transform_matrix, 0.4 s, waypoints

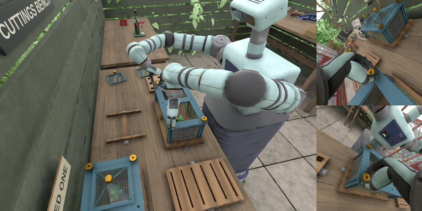R 477 -154 169, 0 -1 -100, -93 38 0, 18, tips 12 24 104, 20 54 106, 6 54 105. L 478 146 169, 0 0 -100, -21 -98 0, 16, tips 15 -25 104, 20 -53 105, 5 -56 105. Base. Camera 616 562 690, -15 -71 -69, -98 21 -1
right matrix: -0.379 -0.925 0.001 0.477 -0.925 0.379 -0.007 -0.154 0.006 -0.004 -1.000 0.169; gripper: 0.018; thumb: 0.012 0.024 0.104; index: 0.020 0.054 0.106; middle: 0.006 0.054 0.105
left matrix: 0.978 -0.210 -0.002 0.478 -0.210 -0.978 -0.003 0.146 -0.001 0.004 -1.000 0.169; gripper: 0.016; thumb: 0.015 -0.025 0.104; index: 0.020 -0.053 0.105; middle: 0.005 -0.056 0.105
base: 0.000 0.000 0.000

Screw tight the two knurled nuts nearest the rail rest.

right matrix: -0.966 -0.258 0.007 0.476 -0.258 0.966 -0.006 -0.155 -0.005 -0.007 -1.000 0.168; gripper: 0.003; thumb: 0.015 0.033 0.101; index: 0.019 0.049 0.105; middle: 0.006 0.050 0.103
left matrix: 0.426 -0.905 0.001 0.476 -0.905 -0.426 0.000 0.147 0.000 -0.001 -1.000 0.169; gripper: 0.002; thumb: 0.011 -0.033 0.102; index: 0.019 -0.049 0.105; middle: 0.005 -0.053 0.104
